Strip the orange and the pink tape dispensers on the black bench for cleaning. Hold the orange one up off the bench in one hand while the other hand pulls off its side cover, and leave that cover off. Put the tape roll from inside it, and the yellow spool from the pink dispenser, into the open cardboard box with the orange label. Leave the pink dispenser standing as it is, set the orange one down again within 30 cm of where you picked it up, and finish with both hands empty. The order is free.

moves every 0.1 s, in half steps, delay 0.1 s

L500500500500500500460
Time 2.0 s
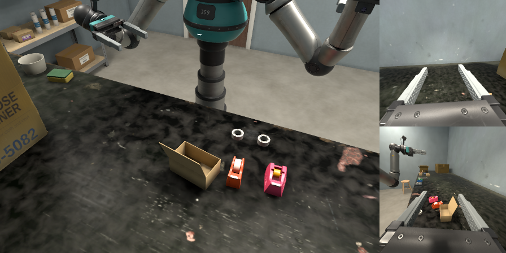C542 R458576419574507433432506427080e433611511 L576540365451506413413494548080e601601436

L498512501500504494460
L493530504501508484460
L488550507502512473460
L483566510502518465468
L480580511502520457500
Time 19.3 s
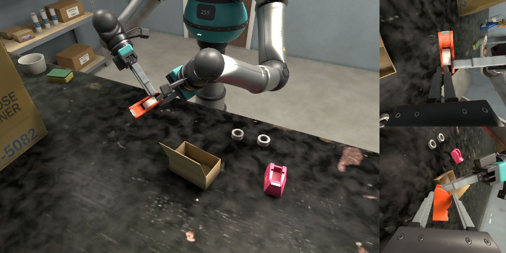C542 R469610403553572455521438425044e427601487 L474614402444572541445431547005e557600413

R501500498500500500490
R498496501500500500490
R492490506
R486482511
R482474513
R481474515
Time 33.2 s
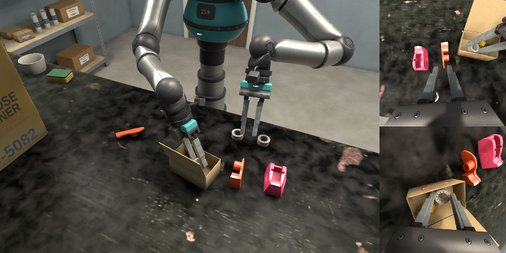C542 R503650372532592476557461428039e461594450 L538627381488588453405503530022e607589430

R500502500
hold
L500500500
R500500500500500500507
hold
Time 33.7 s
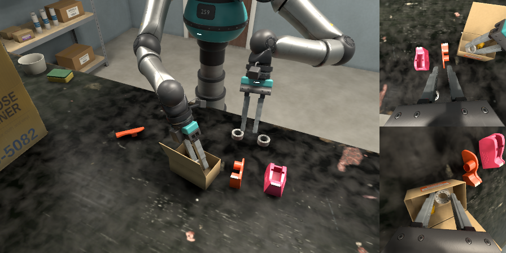C542 R503651371532592476557461428039e462594450 L538625381488588454405503530022e607589429

hold
hold
R495490503
R490472507
R482452511
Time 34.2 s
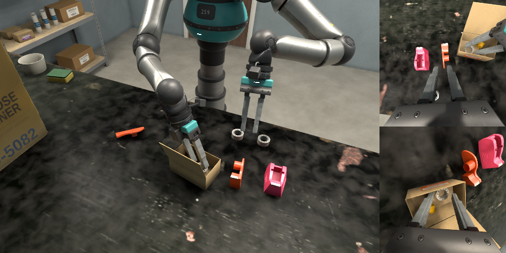C542 R502649372532592476557461428046e461594450 L538625381488588454405503530022e607589429

R477436516
R472424523
R471418529e462490510
R470420531e464490508
R472424531e465486506
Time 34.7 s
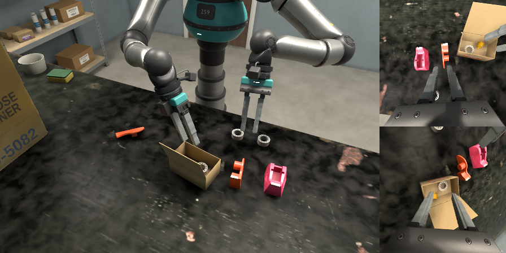C542 R496630378533591475557460428046e451592452 L538625381488588454405503530022e607589429

R475436528e472484504
R482452520
R490472512
R496488505
hold
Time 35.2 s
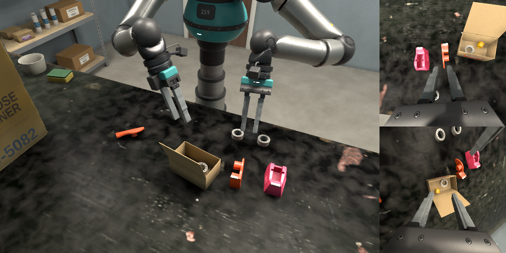C542 R491616383533591476557460428046e444589454 L538625381488588454405503530022e607589429

hold
hold
hold
hold
hold
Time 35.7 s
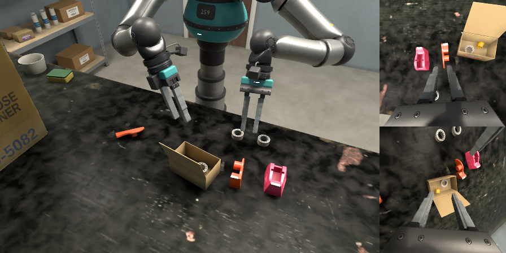C542 R491616383533591476557461428046e444589453 L538625381488588454405503530022e607589429

hold
hold
hold
hold
hold
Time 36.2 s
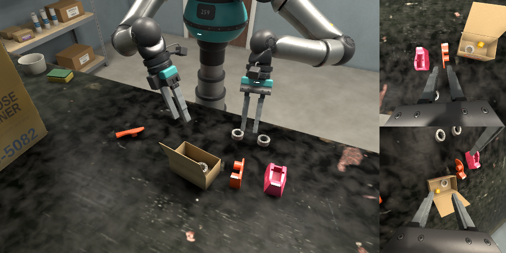C542 R491616383533591476557461428046e444589453 L538625381488588454405503530022e607589429

done
